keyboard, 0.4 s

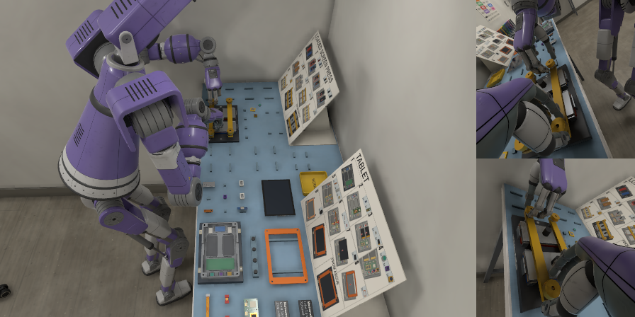R -103 1057 1123, 0 100 1, 60 -1 80, 38, tips 15 20 125, 24 74 126, 6 74 126, -10 40 66. L -110 1058 1319, 0 100 0, -23 0 97, 17, tips 21 -33 123, 24 -67 125, 5 -63 124, -10 -43 56. Base. Camera 1112, 0 74 68, 100 0 0

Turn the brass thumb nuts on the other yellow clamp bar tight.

L> s5 z3 thumb 5 28 12 index 3 -20 6 middle 0 -14 5
